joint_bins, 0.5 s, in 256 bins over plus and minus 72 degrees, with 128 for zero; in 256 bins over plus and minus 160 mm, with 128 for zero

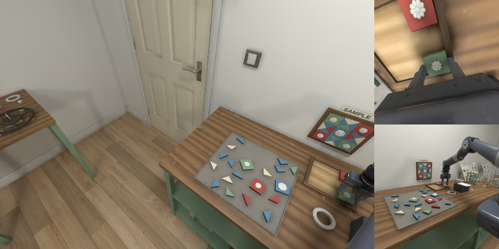R joints 12 77 33 0 69 -13, 701 -134 37, 1 0 -100, 3 -100 0, 57. Torso joints 541. Base. Camera 5 206 771, 55 46 -70, 65 -76 0

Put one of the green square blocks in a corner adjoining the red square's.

128 129 128 128 126 128 120 128 128 128 128
